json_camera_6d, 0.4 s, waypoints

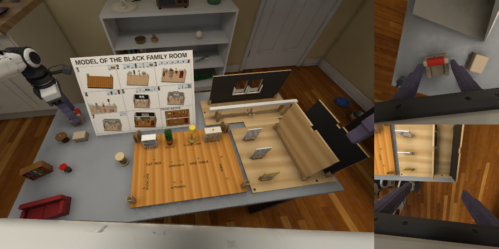R 418 23 326, 0 59 81, 100 -1 1, 128. L -486 -44 676, 0 59 81, 57 66 -48, 70. Base. Head 2 54. Camera 565, 0 -59 -81
{"right": {"position": [0.418, 0.023, 0.326], "rotation": [-0.018, -0.807, 0.590, 1.000, -0.014, 0.012], "gripper": 0.128}, "left": {"position": [-0.486, -0.044, 0.676], "rotation": [0.820, -0.463, 0.337, 0.572, 0.662, -0.484], "gripper": 0.070}, "base": [0.000, 0.000, 0.000], "head": [0.033, 0.944]}

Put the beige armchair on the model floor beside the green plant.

{"right": {"position": [0.418, 0.023, 0.326], "rotation": [-0.010, -0.809, 0.588, 1.000, -0.008, 0.006], "gripper": 0.128}, "left": {"position": [-0.485, -0.031, 0.696], "rotation": [0.817, -0.466, 0.339, 0.577, 0.662, -0.479], "gripper": 0.070}, "base": [0.000, 0.000, -0.001], "head": [0.043, 0.940]}
